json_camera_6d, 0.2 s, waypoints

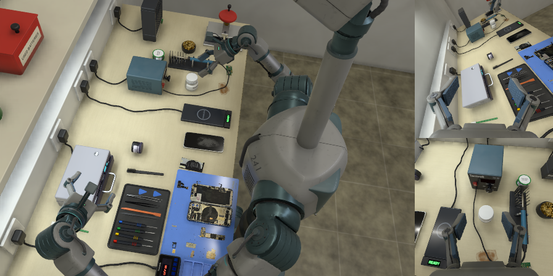R -24 -278 1434, -76 37 53, -3 -84 55, 72. L -305 130 1010, 13 -44 89, 81 57 17, 96. Camera 1165, 9 -55 -83
{"right": {"position": [-0.024, -0.278, 1.434], "rotation": [-0.652, -0.402, -0.643, -0.025, -0.836, 0.548], "gripper": 0.072}, "left": {"position": [-0.305, 0.130, 1.010], "rotation": [0.577, -0.695, -0.429, 0.807, 0.566, 0.168], "gripper": 0.096}}

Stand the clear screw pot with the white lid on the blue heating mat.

{"right": {"position": [-0.031, -0.269, 1.458], "rotation": [-0.705, -0.422, -0.571, 0.043, -0.828, 0.559], "gripper": 0.072}, "left": {"position": [-0.306, 0.130, 1.010], "rotation": [0.578, -0.694, -0.429, 0.807, 0.566, 0.169], "gripper": 0.096}}
